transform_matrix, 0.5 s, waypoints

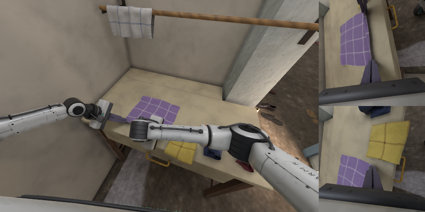R 447 19 803, 44 -26 -86, -83 23 -50, 2. L 507 245 803, 38 -42 -82, -84 22 -50, 2. Base. Head 6 49. Camera 148 8 1358, 66 7 -75, 10 -100 0
right matrix: -0.330 -0.833 0.445 0.447 -0.937 0.229 -0.265 0.019 0.118 -0.504 -0.856 0.803; gripper: 0.002
left matrix: -0.396 -0.836 0.379 0.507 -0.878 0.224 -0.423 0.245 0.268 -0.501 -0.823 0.803; gripper: 0.002
base: 0.000 0.000 0.000
head: 0.099 0.850

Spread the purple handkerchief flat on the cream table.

right matrix: -0.331 -0.833 0.443 0.442 -0.936 0.230 -0.267 0.021 0.120 -0.503 -0.856 0.802; gripper: 0.000
left matrix: -0.396 -0.837 0.377 0.502 -0.878 0.225 -0.422 0.248 0.268 -0.498 -0.825 0.803; gripper: 0.000
